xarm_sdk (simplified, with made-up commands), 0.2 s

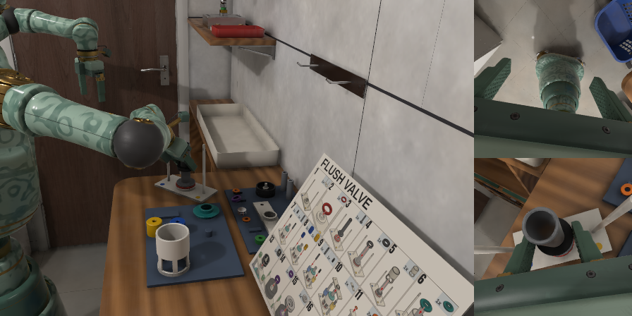R 478 -301 86, 63 6 -78, 10 -100 0, 51. L 456 162 201, 0 0 -100, 0 -100 0, 110. Base. Camera -232 -1150 594, 68 61 -40, 68 -73 3
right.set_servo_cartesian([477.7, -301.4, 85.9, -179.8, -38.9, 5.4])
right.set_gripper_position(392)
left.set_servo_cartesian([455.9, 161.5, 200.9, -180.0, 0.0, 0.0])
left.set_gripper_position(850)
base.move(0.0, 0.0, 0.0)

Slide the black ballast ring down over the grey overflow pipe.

right.set_servo_cartesian([477.1, -301.4, 58.4, -179.8, -39.0, 5.4])
right.set_gripper_position(316)
left.set_servo_cartesian([455.8, 161.6, 200.9, -180.0, 0.0, 0.0])
base.move(-0.1, -0.1, 0.0)
